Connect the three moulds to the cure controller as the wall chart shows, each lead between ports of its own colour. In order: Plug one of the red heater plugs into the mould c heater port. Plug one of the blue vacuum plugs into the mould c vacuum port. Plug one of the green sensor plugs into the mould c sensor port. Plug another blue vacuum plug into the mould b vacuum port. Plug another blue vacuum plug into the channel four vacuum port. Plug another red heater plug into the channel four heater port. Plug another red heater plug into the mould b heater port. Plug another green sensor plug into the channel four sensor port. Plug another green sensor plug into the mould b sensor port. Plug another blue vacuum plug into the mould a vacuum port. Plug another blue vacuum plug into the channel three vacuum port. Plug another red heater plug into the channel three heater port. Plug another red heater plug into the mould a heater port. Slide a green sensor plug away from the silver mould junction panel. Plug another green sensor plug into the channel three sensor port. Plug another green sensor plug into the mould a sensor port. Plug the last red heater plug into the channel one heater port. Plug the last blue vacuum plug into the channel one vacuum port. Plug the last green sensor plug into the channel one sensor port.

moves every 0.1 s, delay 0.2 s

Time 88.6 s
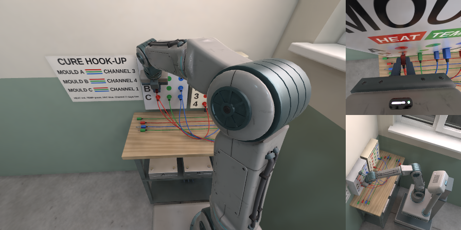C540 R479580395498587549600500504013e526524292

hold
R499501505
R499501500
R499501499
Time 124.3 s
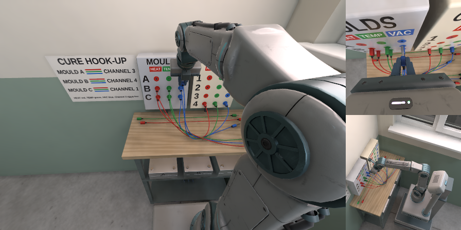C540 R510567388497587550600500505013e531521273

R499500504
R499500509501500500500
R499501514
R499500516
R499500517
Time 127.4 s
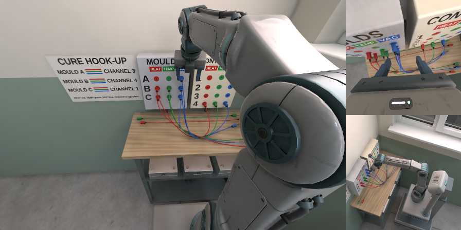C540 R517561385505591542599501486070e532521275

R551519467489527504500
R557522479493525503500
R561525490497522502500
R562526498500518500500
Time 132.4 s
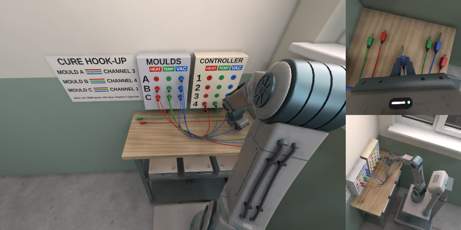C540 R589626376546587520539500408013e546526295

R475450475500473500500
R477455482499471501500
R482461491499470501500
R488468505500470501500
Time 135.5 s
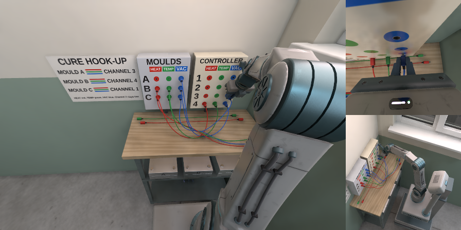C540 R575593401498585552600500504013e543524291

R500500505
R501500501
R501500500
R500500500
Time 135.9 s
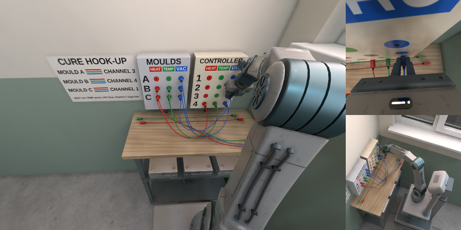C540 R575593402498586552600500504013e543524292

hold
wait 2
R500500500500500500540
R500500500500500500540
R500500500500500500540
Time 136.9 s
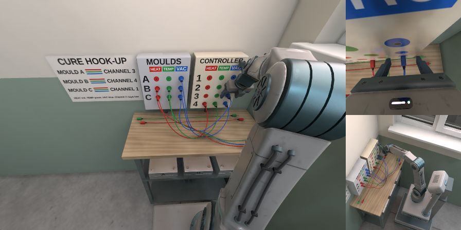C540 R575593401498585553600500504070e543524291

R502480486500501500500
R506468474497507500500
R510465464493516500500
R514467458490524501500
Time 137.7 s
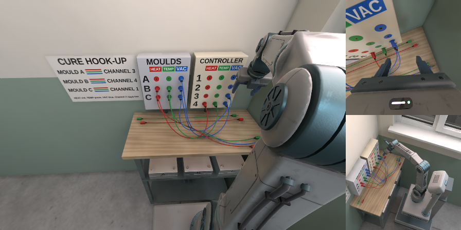C540 R581575381512591539595500470070e539522279

R520509473492531504500
R521527482495531504500
R523541488497531503500
R523549492498531502500
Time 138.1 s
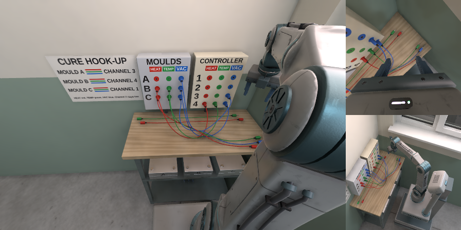C540 R588574368518596521575500434070e538521277

R522553494498531503500
R523555496497530506500
R523557499496527510500
R522557509495523515500
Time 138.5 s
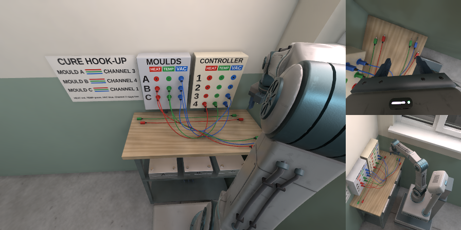C540 R598597365519598508535501406070e543523286

R519553521496517520500e541525554
R513542535497511519500
R506526548499506513500
R499511552
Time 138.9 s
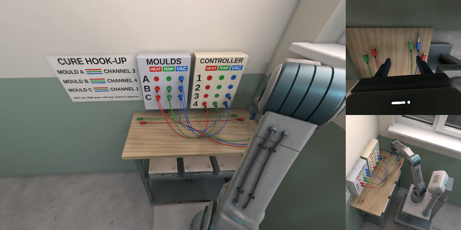C540 R606616370499600500511500401070e553529301

R497504546
R499501530
R499500514
hold
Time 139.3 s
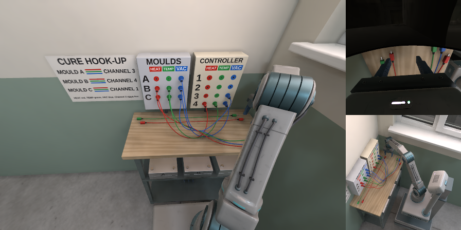C540 R606621390491600499508500400070e563541320

hold
hold
hold
hold
hold
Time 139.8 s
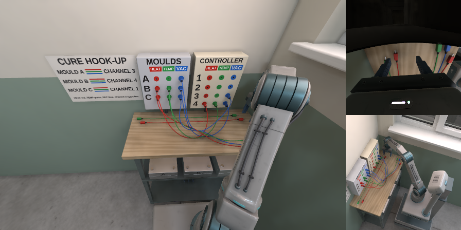C540 R606621391492600499508500400070e563542321

R498512500500502500506
R495523500500504501500
R494526500
R495519500500501500500
R496513500
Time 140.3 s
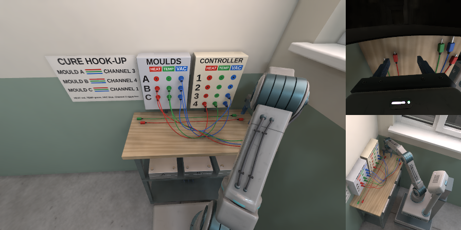C540 R605626391491600500506500400076e563542321

R497510500
hold
hold
R500500500
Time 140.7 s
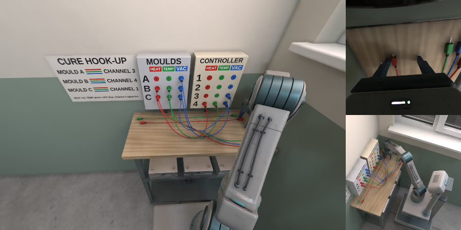C540 R603632391491600500505500400076e563543323

R500500500
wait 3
R500500500500500500460
R500500500500500500460
R500500500500500500460
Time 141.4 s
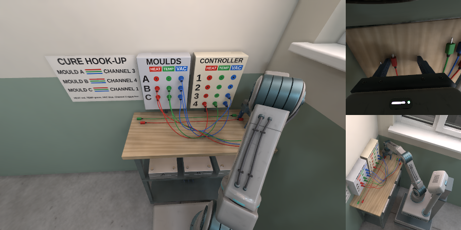C540 R603633391491600500505500400076e563543323

R500500500500500500464
hold
hold
R499497494
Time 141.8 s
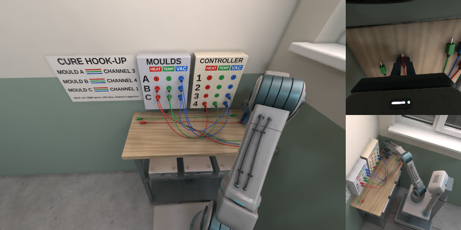C540 R603633391491600500505500400013e563543323

R498491484
R497490472
R497494463
R497502464
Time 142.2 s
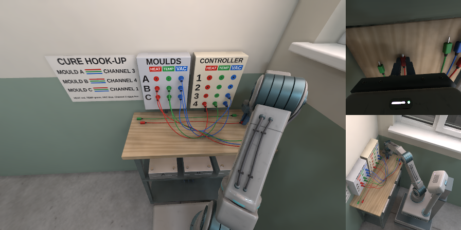C540 R603631388491600500505500400013e562541320

R497507472
R498509484
hold
R500501498
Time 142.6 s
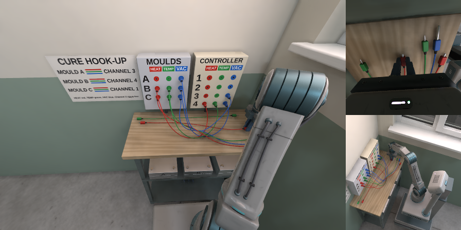C540 R601632374491600500505500400013e559535311

hold
hold
R500500500500500500514
R500500500500500500507
hold
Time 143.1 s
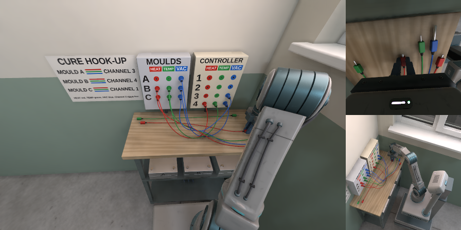C540 R601632373491600500505500400015e559535311

hold
R501500501500500496500
R502501501500500490500
R501500500501499483500
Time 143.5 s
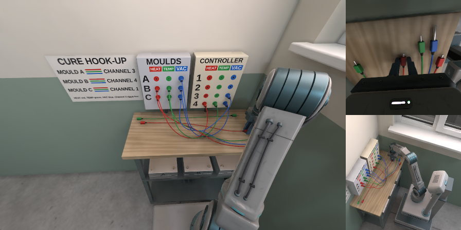C540 R601632373491600500505500400020e559535311

R501499499501500477500
R500498499501500474500
R499498500501500474500
R499498500501500475500
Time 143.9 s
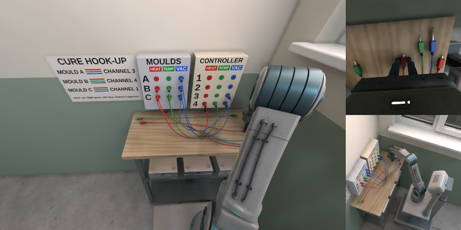C540 R602632373517599501505500400020e549531309

R500498500501500478500
R500499500501500485500
R501500500501500493500
R501500500
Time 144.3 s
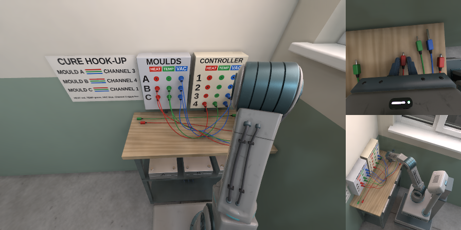C540 R602632373544590502505500400020e541530308

hold
hold
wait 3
R500500500500500500480
hold
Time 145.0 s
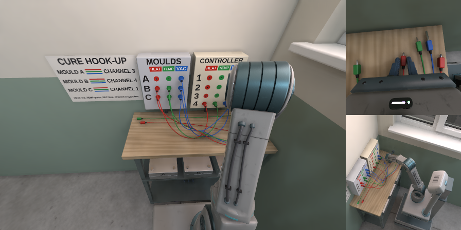C540 R602632373550587503505500400020e538530309

hold
hold
R498491499500499500500
R496476498500497500500
R490461494500490500500
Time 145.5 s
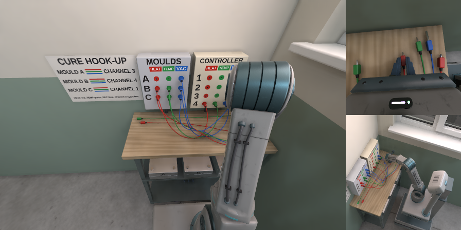C540 R602631373550587503505500400013e538530308

R483454488500481500500
R478452484500473500500
R475454483500469500500
R473459487499468500500
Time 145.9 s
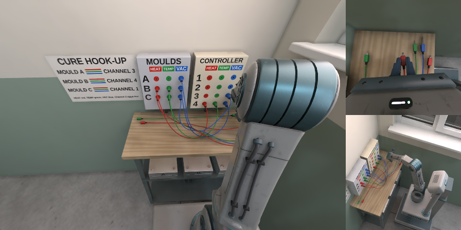C540 R597616370549587512523501403013e538525295

R470465494499468500500
R466471505500469501500
R461477514500469501500
R458481521500468501500
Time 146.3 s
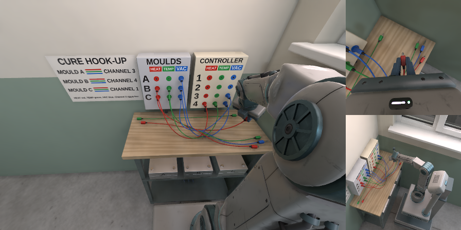C540 R585600366539586532563500422013e538521270

R456483525500468500500
R456484526500468500500
R455484527500468500500
R456489530500470501500
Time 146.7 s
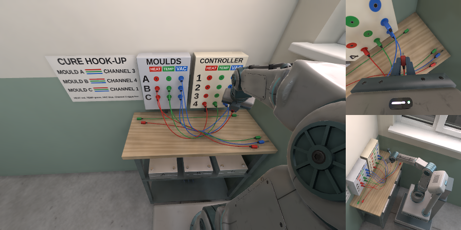C540 R568592374522587545590500457013e538521264

R457498535500473501500
R463508536500478501500
R473514532500486500500
R485512522501493500500
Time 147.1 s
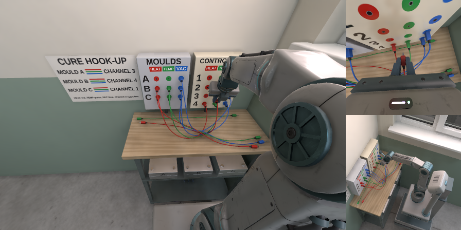C540 R549590389501587550600500499013e537521274

R494507510
hold
R501500499
hold
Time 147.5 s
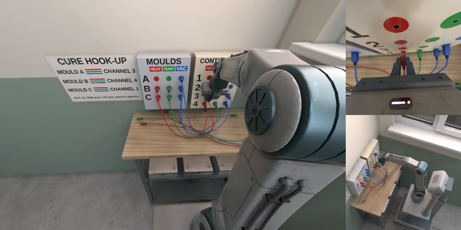C540 R545593395498586550600500505013e535522281

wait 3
R500500504
R499500508500499500500
R499500512
R499500512
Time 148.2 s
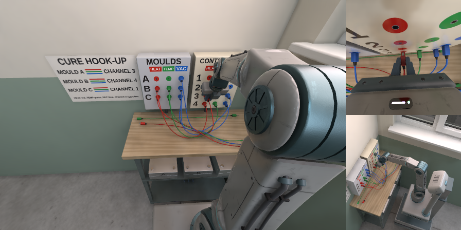C540 R545593396497586550600500505013e535522282

R499500513
R499500513
R499500513
R500500509
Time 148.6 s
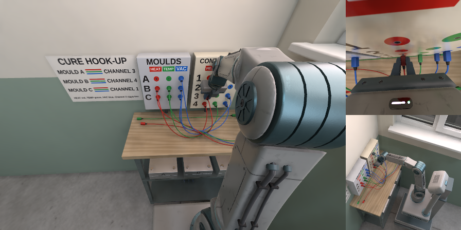C540 R545593400497587549600500506013e533523287

R500500505
R500500500
R500500499
R500500499
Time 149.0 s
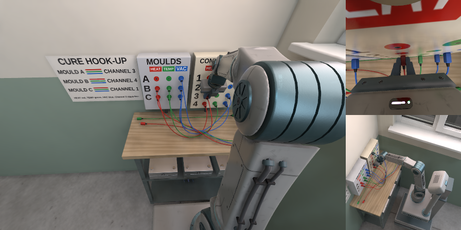C540 R545593400497587550600500506013e533523286

hold
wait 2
R500500499499500500540
R500500499499500500540
R500500500500500500539
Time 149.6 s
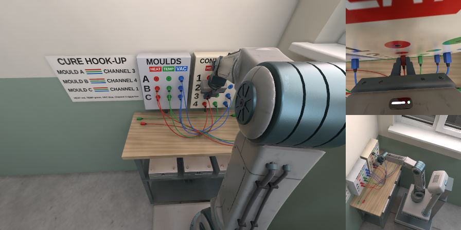C540 R545593400497586550600500506013e534523286

hold
hold
hold
R500493495
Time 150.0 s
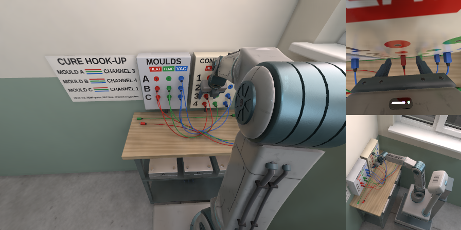C540 R545593400497587550600500506069e534523286

R499480487499500500500
R492469476497497500500
R480466466493494500500
R469468458490491499500
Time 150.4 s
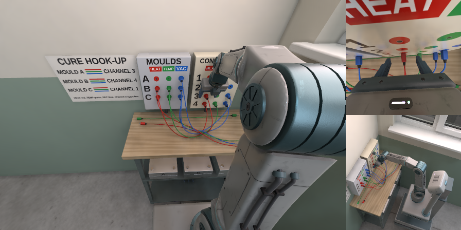C540 R544588396497587549600500506069e534522283

R462470454488489498500
R459473454487487497500
R456477455487486497500
R451487460488483497500
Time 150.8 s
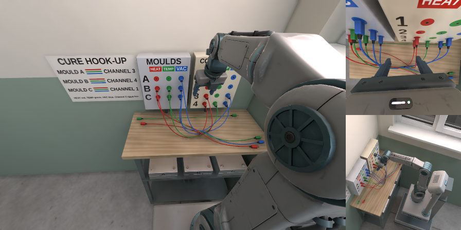C540 R532575380493593537598500518069e537521271

R445502467491479497500
R441518477494476498500
R441529484497474499500
R443534490499473500500
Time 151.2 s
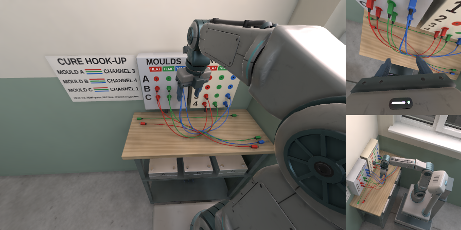C540 R511572365490597521590499543069e537521267

R443536492499471501500
R445535492500470501500
R447533492500470501500
R449532492500470500500
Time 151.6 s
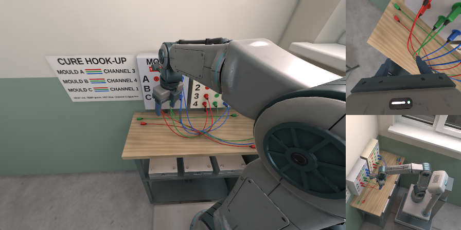C540 R488586361484598514567500574069e534521271

R451532494499470499500
R454536496498472494500
R459541500497476487500
R467544507496482479500
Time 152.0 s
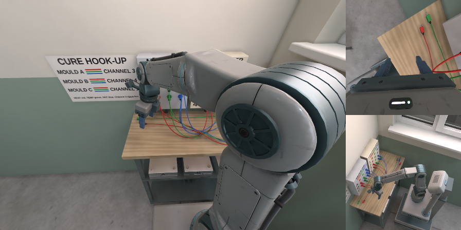C540 R467599358481598506531500595069e527522281

R475543518496489475500e441528546
R483534532498494478500
R489522546499497486500
R496510550500499493500
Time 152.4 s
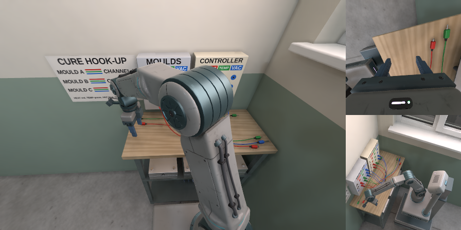C540 R454618364513599499508500600069e502533302

R498505544
R498502529
R500500514
hold
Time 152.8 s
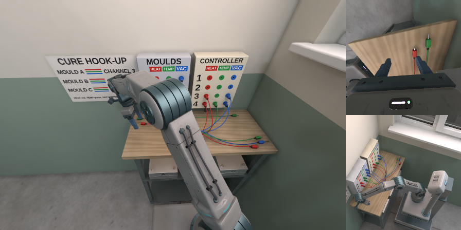C540 R452621381520598498507500600069e494544315

hold
hold
hold
hold
hold
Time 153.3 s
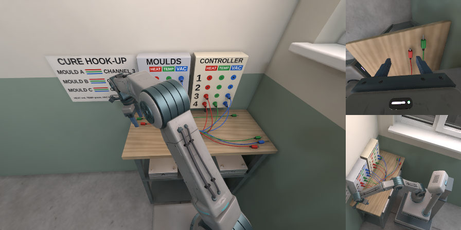C540 R453621382519598499507500600069e494544316

R501506499500500503506
R502513499500500506500
R502516499
R501515499
R501515499
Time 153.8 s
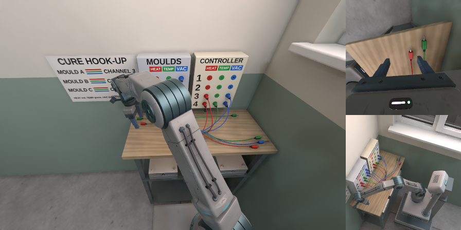C540 R453624382516599499507500600075e496543316

R504515500
R505513500
R504510500
hold
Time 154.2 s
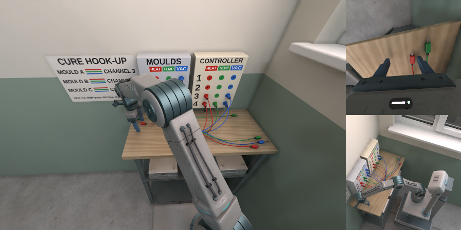C540 R454630382514599499507500600075e496543316

hold
hold
R500500500
hold
hold
